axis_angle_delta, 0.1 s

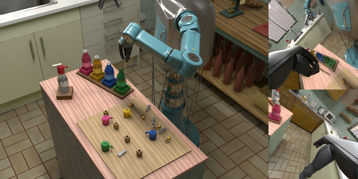R 357 -426 1125, 0 0 -100, 100 0 0, 96, tips 15 -12 123, 21 106 124, 4 106 125. L 377 289 1187, 0 1 -100, -25 97 1, 11, tips 15 -33 125, 25 -58 126, 6 -61 125. Base. Camera 609 1622 2098, -16 -76 -63, -98 20 0

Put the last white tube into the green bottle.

right position: 0.0 0.0 0.0; rotation: 0.97 -0.16 0.18 0.1
left position: -0.1 -5.2 1.1; rotation: -0.08 0.02 -1.00 6.5; gripper: 0.0; thumb: 0.1 -0.7 -0.2; index: -0.1 0.5 -0.1; middle: 0.0 0.3 -0.1
base: 0.0 0.0 0.0
